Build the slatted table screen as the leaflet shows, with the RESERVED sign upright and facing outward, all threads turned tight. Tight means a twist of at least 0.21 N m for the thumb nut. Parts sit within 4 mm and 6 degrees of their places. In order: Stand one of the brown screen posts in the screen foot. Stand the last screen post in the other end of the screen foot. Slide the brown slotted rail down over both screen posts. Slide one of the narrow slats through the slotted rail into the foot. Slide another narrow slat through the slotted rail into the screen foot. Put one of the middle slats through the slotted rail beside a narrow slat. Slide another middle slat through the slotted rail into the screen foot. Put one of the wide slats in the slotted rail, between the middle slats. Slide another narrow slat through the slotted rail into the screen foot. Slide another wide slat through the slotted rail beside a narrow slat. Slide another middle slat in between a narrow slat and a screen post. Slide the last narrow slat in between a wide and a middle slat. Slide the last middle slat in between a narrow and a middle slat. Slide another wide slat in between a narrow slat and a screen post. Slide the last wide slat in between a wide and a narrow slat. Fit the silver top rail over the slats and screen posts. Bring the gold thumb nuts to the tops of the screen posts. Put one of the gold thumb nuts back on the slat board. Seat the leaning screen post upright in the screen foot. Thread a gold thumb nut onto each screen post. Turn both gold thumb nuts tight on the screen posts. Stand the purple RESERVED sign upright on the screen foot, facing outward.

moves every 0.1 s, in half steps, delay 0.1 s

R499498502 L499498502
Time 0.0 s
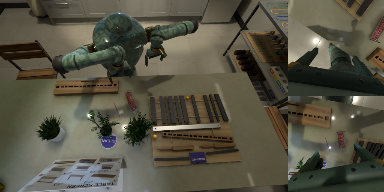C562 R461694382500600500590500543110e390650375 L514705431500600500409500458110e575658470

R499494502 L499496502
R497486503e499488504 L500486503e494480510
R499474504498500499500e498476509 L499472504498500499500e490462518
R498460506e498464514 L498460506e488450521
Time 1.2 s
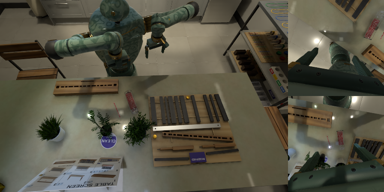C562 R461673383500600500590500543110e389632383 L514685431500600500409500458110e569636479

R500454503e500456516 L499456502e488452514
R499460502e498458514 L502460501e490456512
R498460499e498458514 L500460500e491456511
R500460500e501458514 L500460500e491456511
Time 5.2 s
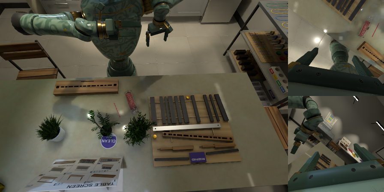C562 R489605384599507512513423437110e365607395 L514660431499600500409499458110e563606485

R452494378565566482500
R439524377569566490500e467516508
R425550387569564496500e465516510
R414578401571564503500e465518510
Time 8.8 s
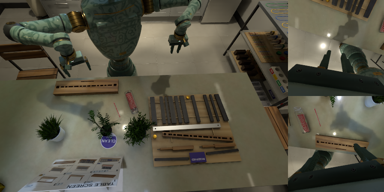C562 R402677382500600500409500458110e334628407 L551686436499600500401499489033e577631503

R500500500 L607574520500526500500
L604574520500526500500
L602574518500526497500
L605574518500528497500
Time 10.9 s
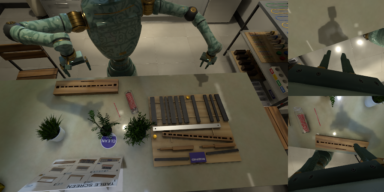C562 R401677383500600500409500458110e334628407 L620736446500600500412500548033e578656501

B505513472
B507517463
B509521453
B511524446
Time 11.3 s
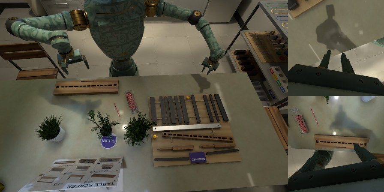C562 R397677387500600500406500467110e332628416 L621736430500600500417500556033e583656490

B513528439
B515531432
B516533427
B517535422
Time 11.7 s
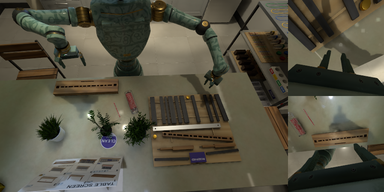C562 R391677395500600500401500485110e332628435 L619736397500600500429500570033e592656464

B517536418
B517536419
B518537417
B518537417
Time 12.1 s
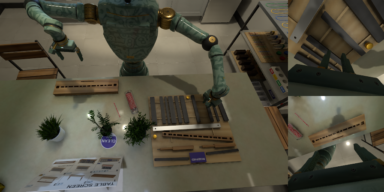C562 R384677409500600500400500509110e337628461 L606736356500600500448500585033e596656428

B518536420
B517535423
B516532428
B514530433
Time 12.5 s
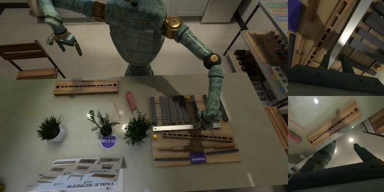C562 R382677423500600500405500532110e348628485 L585736319500600500469500595033e592656391

B512527439
B511524445
B510520455
B508517463
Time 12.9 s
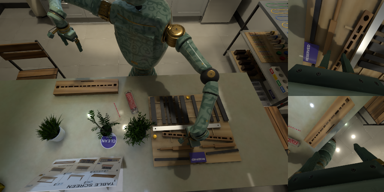C562 R382677434500600500412500548110e360628502 L563736296500600500486500599033e582656365

B505513474
B503508482
hold
hold
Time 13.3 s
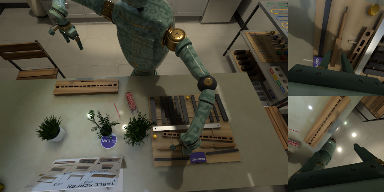C562 R382676438499600500416500554110e366628508 L554736288500600500493500600033e576656353

hold
hold
L502510501
L499522504
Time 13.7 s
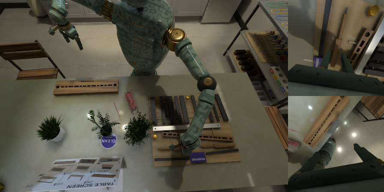C562 R382677438500600500416500554110e366628509 L554736288500600500493500600033e576656352

L496538505
L496550505
L499548504
L500538503
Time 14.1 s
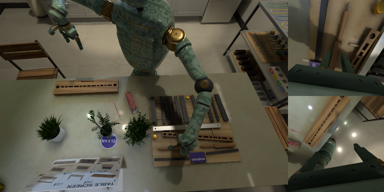C562 R382677438500600500416500554110e366628509 L553745289500600500493500600033e574660352

L500524503
L500514500
L500506500500500500500
hold
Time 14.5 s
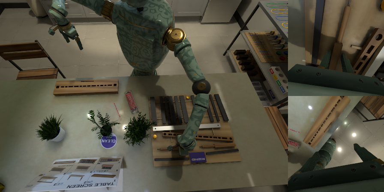C562 R382677438500600500416500554110e366628509 L553750289500600500493500600033e572663352

hold
L500498500500500500467
hold
hold
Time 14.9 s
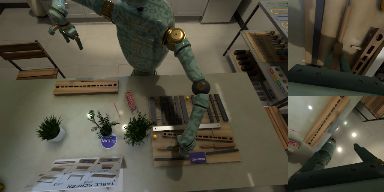C562 R382677438500600500416500554110e366628509 L553750289500600500493500600021e571664352

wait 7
R509494484495498493500 L502488501
R519488461490498484460e494500479 L502472501
R535476430483496470460 L499448502
R550468404478494458460 L495426503502500501500
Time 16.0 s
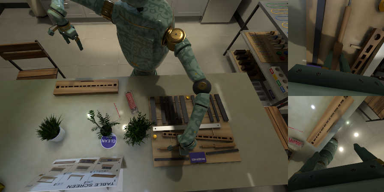C562 R384676434505600497415506553110e366628506 L553748289500600500493500600021e573662352

R557460386473492451460 L488404508503502505500
R560458380470492449466 L480392514505506510500
R560462383469494450500 L473380519507508511500e529452512
R558470392469496456500e495512441 L468374523508508512500
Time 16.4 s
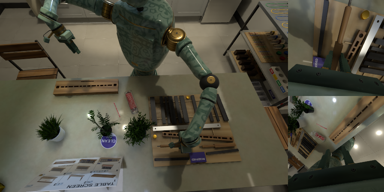C562 R395668411538591482421542545036e364626493 L551729290496600501495499600021e580654354

R546486421477498468500e498512453 L467374524508508512500
R536498452487500481500e499508470 L467374524507510514500
R521504478492500491500 L467372524507510514500
R508502494 L467372524507508514500
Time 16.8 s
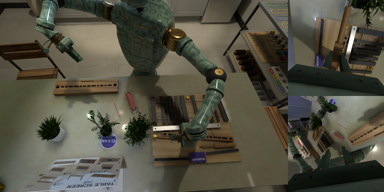C562 R406666394559576471433565535036e363627482 L544702295488599506502495600021e585645357

L464372524507508514500
L464376524507510514500
L457388529507510514500
L442406540504510514500
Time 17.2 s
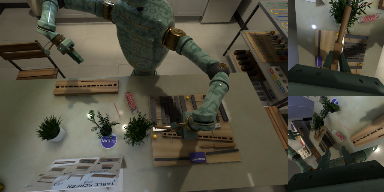C562 R407666393560574470434567534036e363628481 L537676301479597511509491599021e584638357

L424442556504510514500
L405470569506510515500
L394488578506508515500
L390494580504508517500e493498496
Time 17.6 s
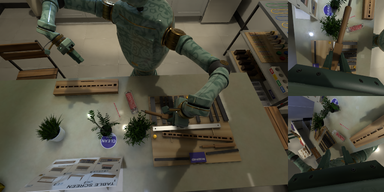C562 R407666393560574469434567534036e363628482 L522662312470594515517490598021e582634357

L392496581504508517500e485492493
L391496583504510517500
L391496583504510517500
R500498500 L388496583504508517500
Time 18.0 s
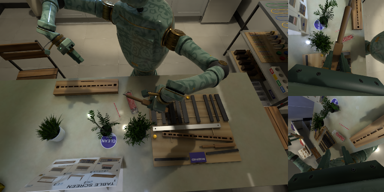C562 R407666393560574469434567534036e363629481 L500661329462590519524489597021e580633355

L390496580504508517500
L392496581501508517500
L392496581501508517500e446494478
L391496583503508518500e437490478
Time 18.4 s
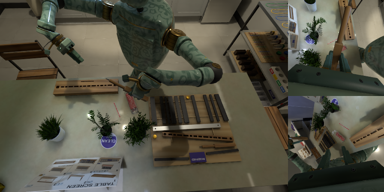C562 R407666392560574469434567534036e363628481 L477661346454586524531490595021e570632351

L392500581503508518500
L399512577501508517500
L411538568501508517500
L424566559503506518500
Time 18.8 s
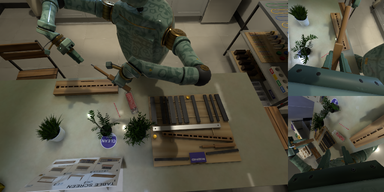C562 R407666393560574469434567534036e363628481 L454662363446580528537493593021e555631346

L436590551503506518500
L443604546501508517500e458566491
L445606543501506517500e460568495
L451598540500506516500
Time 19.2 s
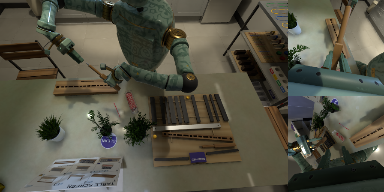C562 R407666392560574469434567534036e363628481 L440680374439573532543496590021e545643344

L463576531500504513500
L478548520501502508500
L489524509
hold
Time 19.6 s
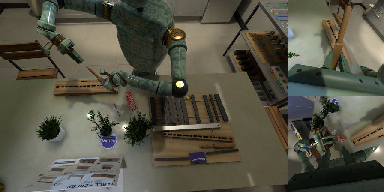C562 R406666392560574469434567534036e363628481 L432695379434567534545499589021e538654344

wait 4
R502498501
hold
hold
R508508499
R515518494502500501500
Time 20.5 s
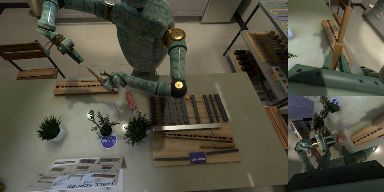C562 R407666392560574469434567534036e363628481 L431697380434567534546500589021e538655344

R526534488
R535548483502500501500 L502498501
R541556482502500501500
R541554482502500501500e503506466
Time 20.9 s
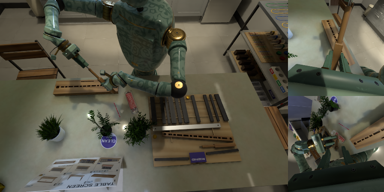C562 R413674390559575471433566534036e363630478 L431697380434567534546499589021e538655344

R530540486502500501500
R521526491502500501464
R510512498
hold
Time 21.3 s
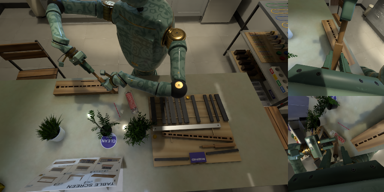C562 R419682387559576472433565535016e364631472 L431697380434567534546500589021e538655344

hold
L500498500500500500514
hold
hold
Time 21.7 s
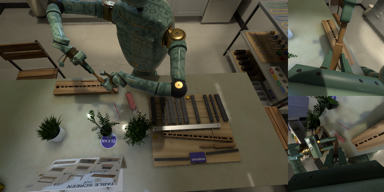C562 R419682387559576472433565535014e364632472 L431697380434567534546500589035e538655344

hold
L502498501
R503500500500502500500 L510492498
R504502501504506501500 L519484493
R517508504516516506500 L540476481498498499500
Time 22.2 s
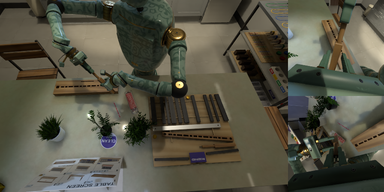C562 R419683387558576471433565536014e364631471 L432696380434567534546500589035e539655344

R530514507529528512500 L561474471498498496500
R543520511541542519500 L586484460498496490500
R551526514547554524500 L604498454496494486500
R552528516546560529500e572412422 L615508451494490482500
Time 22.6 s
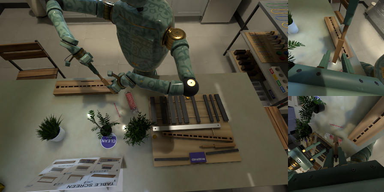C562 R425686389543588478440546565014e368622465 L446692373436570531543499590035e551651344

R552526516542564531500e583422418 L619514449496490481500
R547526522538566532500e593430421 L621518447494490479500
R539526525531562531500e589450432 L621518447494490479500
R525524532522550527500e570464454 L621516447494490479500
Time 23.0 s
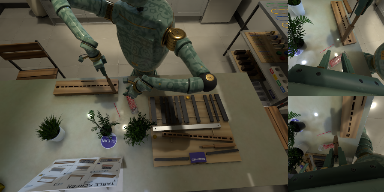C562 R435692392513599493472510595014e385605448 L471695361444579523536498593035e572648350

R512520536513536519500e549474476 L619516449494490479500
R502512528507520511500 L619514449493490481500
R500506518 L621516447493488481500
R499500507 L619516446493488481500
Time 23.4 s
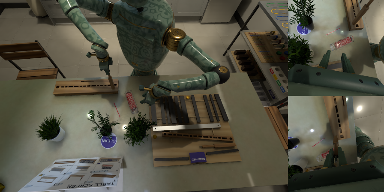C562 R438696398500600500493500600014e397599442 L497698350453587515528498596035e590647361

L621518447493488481500
L621518447493488481500
L621522447493488481500
L621528447493488481500
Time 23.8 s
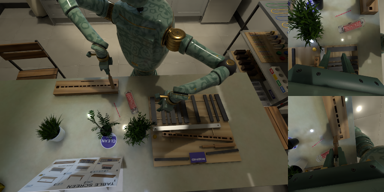C562 R438696399500600501493499600014e396599442 L521702339463593507519500598035e602647373

L621534447493488481500
L619538449490488481500
Re500500500 L619540449490488481500e518506531
L619540449491488482500e513508524
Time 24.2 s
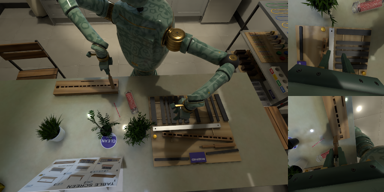C562 R438696399500600501493499600014e396599442 L546709327474597498510505599035e608647381

L616538449490488484500e510504516
L619540449489486482500e508500512
L618538450489486482500e503500505
L619538449489488482500e501502498
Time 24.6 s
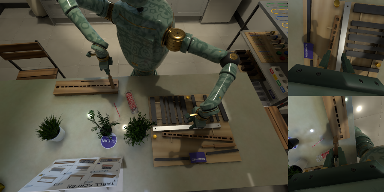C562 R438696399500600500493500600014e396599442 L567717318484598491503510599035e610648385

L616538449489488482500e496504492
L619538449489488485500e490504484
L615538451490490487500e485504477
L610540454492494491500
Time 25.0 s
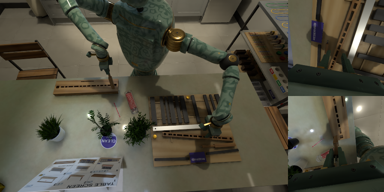C562 R438696399500600500493500600014e396599442 L595726305497598482495517598035e609649384

L597542456
L571538466498498496500
L545530478
L520516488497500497500
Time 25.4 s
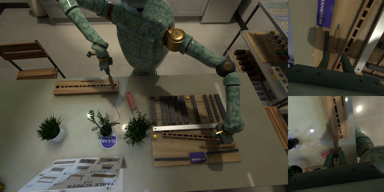C562 R438696399500600500493500600014e396599442 L612735297500598480493520598035e603651375

L508506496
hold
hold
hold
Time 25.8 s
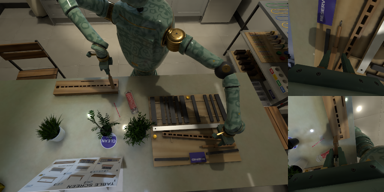C562 R438696399500600501493499600014e396599442 L614736296501598479493521598035e602652372

hold
hold
L500498500
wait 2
R502500507 L501508498
R504502514 L502522494
R506504526 L505540488
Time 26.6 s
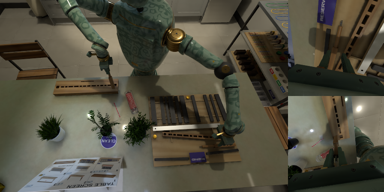C562 R438696400500600500493500600014e396599442 L614737295501598479493521598035e601652372

R509506536499500502500 L504550485
R509506536 L505548488
R508504531502502501500 L503538490
R506508521 L502526494
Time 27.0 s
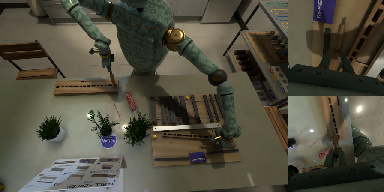C562 R440698406499600500493500600014e397597444 L615747293501598479493521598035e594658365

R502512510 L501514498501498498465
R500516506 L500506500
R500520503
R500516500
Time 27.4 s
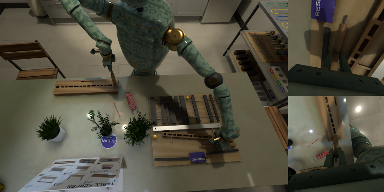C562 R440701408499600500494500600014e398597443 L615750292502598480492520598022e590663363

R501510498
Re505498497
hold
hold
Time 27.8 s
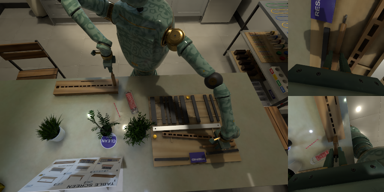C562 R440703408499600500494500600014e398598441 L615750292502598480492520598021e590663363

hold
R500504500 L498490499
R500508500 L498476499
R500516500 L496454502
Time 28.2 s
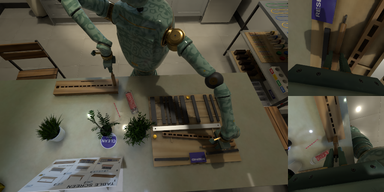C562 R440703408499600500494499600014e399598441 L615749292502598480492520598021e591662363

R500520503500500500522 L485438508500502503500
R500516503 L458436522503504505500
R499508502 L429444534506506508500
R499500502 L404452545507510511500
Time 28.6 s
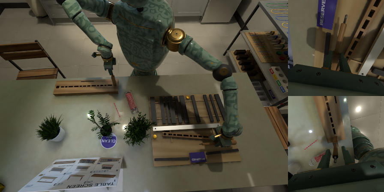C562 R440707408498600501494499600036e399600439 L609737295499598481494519598021e599653369

R500488500 L388456552508512512500
R502462501 L383460555510510513500
R499436502 L380460555511510515500
R494418500497494497500 L381460557511512515500
